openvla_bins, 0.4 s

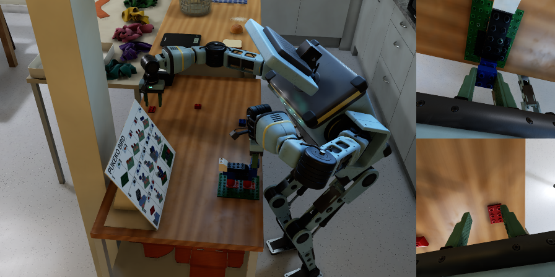R -257 -164 1973, -1 78 63, -100 -4 4, 52. L 171 85 1544, -1 79 62, 9 -62 78, 30. Base. Camera 1164, 1 -78 -62

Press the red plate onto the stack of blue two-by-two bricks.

119 134 150 129 134 133 120 128 128 128 128 128 128 0 128 128 128
